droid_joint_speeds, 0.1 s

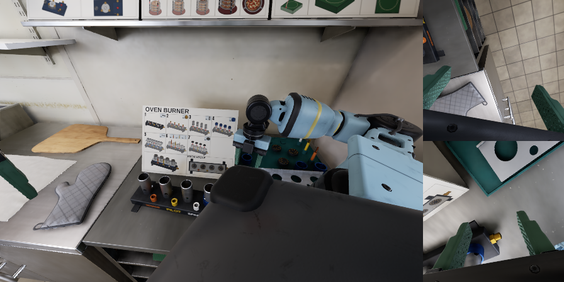R joints 121 111 -98 132 94 -95 -76, 246 -473 141, -1 9 -100, -99 -13 0, 62. L joints 143 16 -99 90 -57 91 -108, 431 31 340, 0 0 -100, 0 100 0, 110. Torso joints 470. Base. Head -55 36. Camera 120 -72 536, 46 -66 -59, -82 -57 0

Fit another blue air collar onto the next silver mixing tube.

[0.03, 0.20, -0.19, -0.83, -0.05, 0.17, -0.48, 0.44, 0.01, 0.00, 0.01, -0.02, 0.00, 0.01, -0.01, 0.00, -0.004, 0.000, 0.000, 0.00, 0.00, 0.00]
